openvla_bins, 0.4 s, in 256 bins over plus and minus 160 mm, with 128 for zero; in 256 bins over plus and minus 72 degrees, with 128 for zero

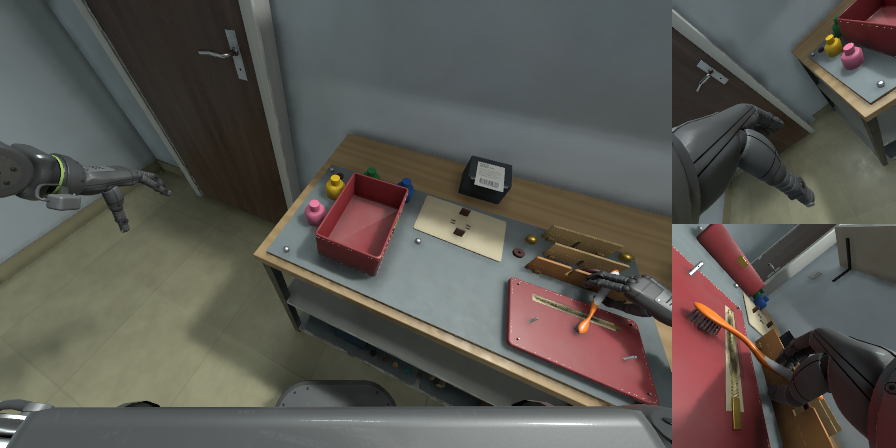R 559 145 521, -14 10 98, -54 -84 1, 24, tips 12 21 104, 20 58 105, 5 57 105, -8 34 56, -18 32 50. L -370 -31 470, 0 62 79, -34 74 -58, 81, tips 13 10 103, 18 -89 104, 3 -90 105, -11 -90 102, -24 -88 86. Base. Head 0 52. Camera 1310, 0 -62 -79

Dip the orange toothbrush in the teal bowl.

128 128 123 128 128 128 77 128 128 128 128 128 128 128 128 128 128 128 128 128 128 128 128 128 128 128 128 128 255 128 128 128 128 128 128 128 128 128 128 128 128 128 128 128 128 128 128 128 128
